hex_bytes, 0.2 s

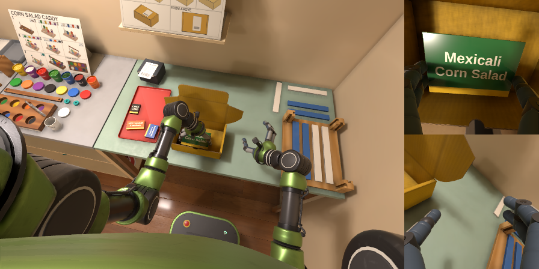R 222 724 382, -8 42 90, 74 -59 33, 95, tips 0 -56 146, 12 55 147, -12 56 147. L -31 842 408, -1 100 1, 98 1 -22, 125, tips 0 71 145, 12 -71 146, -12 -71 146. Base. Camera 891, 0 89 46, 100 0 0

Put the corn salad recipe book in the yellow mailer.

8008008008008008003F18008008008008008008008008008027FA8DA8008008001EF800800800800800800800800800800800800
